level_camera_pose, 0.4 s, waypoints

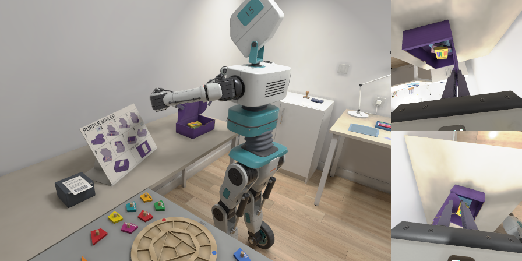R 106 562 1787, -43 89 -13, 74 27 -61, 25. L -75 556 1644, 52 53 67, -75 -9 65, 7. Base. Camera 734, 2 40 92, 100 -4 0
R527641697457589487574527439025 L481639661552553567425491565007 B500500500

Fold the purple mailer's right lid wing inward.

R528646688457589487575527439024 L486641657540550577429464560000
